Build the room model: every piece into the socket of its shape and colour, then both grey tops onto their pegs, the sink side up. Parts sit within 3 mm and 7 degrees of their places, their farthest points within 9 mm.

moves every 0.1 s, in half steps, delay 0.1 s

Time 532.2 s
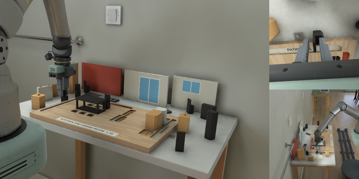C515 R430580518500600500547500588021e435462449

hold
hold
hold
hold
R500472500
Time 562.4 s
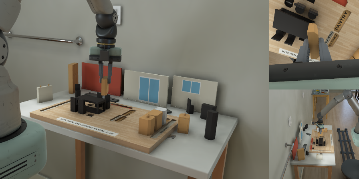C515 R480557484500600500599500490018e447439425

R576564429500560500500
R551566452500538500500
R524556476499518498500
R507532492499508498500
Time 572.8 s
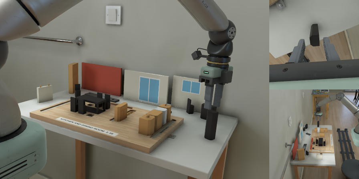C515 R567563447499600500576500566039e499461407

hold
R500504500
R501518502499502498500
R501534502499504498500
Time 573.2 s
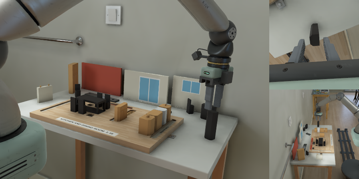C515 R567564447500600500576500565039e499461407

R501540502500504500500
R502536499
R502522499
hold
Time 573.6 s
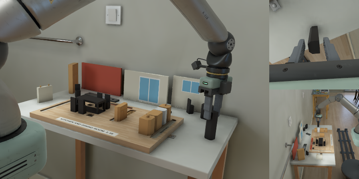C515 R568572447500600500577500564039e501465408

hold
R500500500500500500471
hold
hold
hold
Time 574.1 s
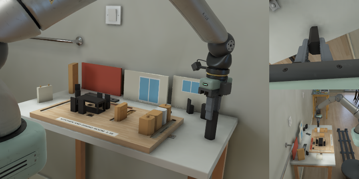C515 R568572447500600500577500564021e502465408

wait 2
R494468505500506500500
R482436512500514500500
R456418528500528500500
R433420544500544500500
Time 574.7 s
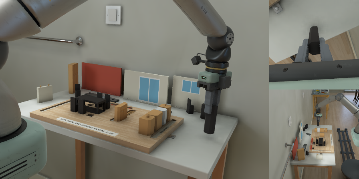C515 R566565448500600500580500560021e498461408

R415432558500558500500
R404450562500566500500
R397466567498570501500
R396474568498576501500
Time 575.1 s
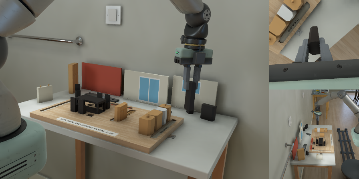C515 R548550460501600500598499522021e483449413

R394482569500582500500
R394488569500584500500
R394492569500586500500
R395494571500588500500
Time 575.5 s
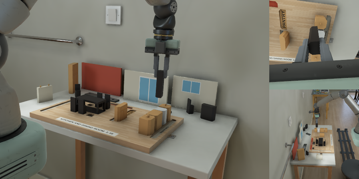C515 R524546475500600500593499462021e467443421

R393496571500588500500
R394498569501586502500
R394500569501584502500
R394502569500584500500e426516539
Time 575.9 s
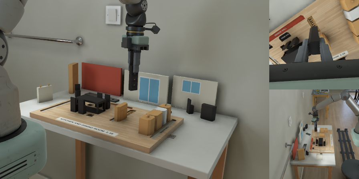C515 R501545491500600500549500413021e451443429

R394508569500580500500
R394514569500574500500
R396524568500566500500
R399534568502560499500
